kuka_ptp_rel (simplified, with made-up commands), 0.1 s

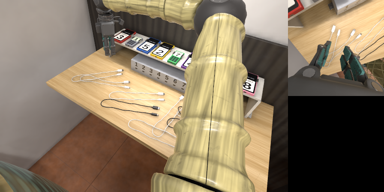R joints 104 12 73 74 108 81 -58, 844 98 975, -1 0 -100, -89 -46 1, 40. Torso joints 614. Camera 145 -172 1427, 68 7 -73, 16 -98 6

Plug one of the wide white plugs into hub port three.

PTP_REL {A1 -1.45, A2 -0.70, A3 -0.65, A4 -1.96, A5 -0.58, A6 -0.83, A7 -0.31}
